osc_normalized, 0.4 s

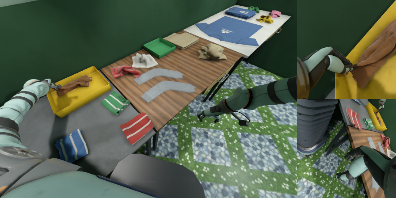R 423 -209 853, 0 -24 -97, 2 97 -24, 53, tips 13 7 104, 18 72 106, 3 72 105. L 441 773 840, 20 22 -95, -64 -71 -30, 0, tips 13 -31 105, 18 -41 105, 4 -39 105. Base. Head 14 49. Camera 121 21 1381, 56 16 -81, 25 -97 -2

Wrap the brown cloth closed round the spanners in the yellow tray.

[0.000, 0.000, 0.000, 0.000, 0.000, 0.000, -0.32, 0.000, 0.000, 0.000, 0.000, 0.000, 0.000, 0.000, 0.000, 0.000, 0.029, 0.044, -0.067, 0.026, -0.028, -0.043, 1.00, 0.000, 0.000, 0.000, 0.000, 0.000, 0.000, 0.000, 0.000, 0.000, 0.000, 0.000, 0.000, 0.000, 0.000]
